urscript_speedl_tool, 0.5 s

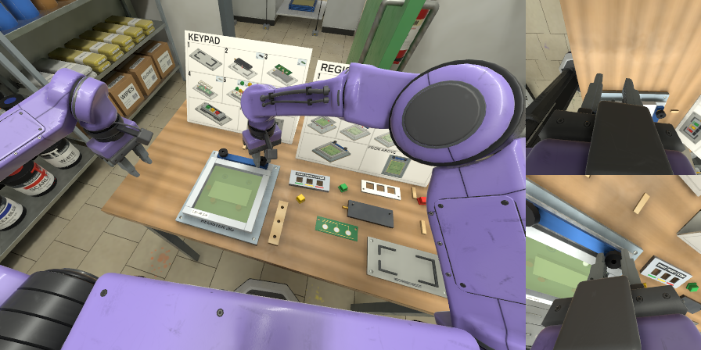R -3 509 387, 0 100 0, 90 0 44, 27. L -324 442 317, 0 100 0, 43 0 90, 36. Base. Head 8 57. Camera 1454, 0 84 54, 100 0 0

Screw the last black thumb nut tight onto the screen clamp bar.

speedl(in_tool([0.001, 0.000, 0.001, -0.01, 0.00, 1.77]), a=5) # right
rq_move(208) # right
speedl(in_tool([0.000, 0.000, 0.000, 0.00, 0.00, 0.00]), a=5) # left
rq_move(159) # left
set_base([0.000, 0.000, 0.000])
set_head([0.00, 0.00])
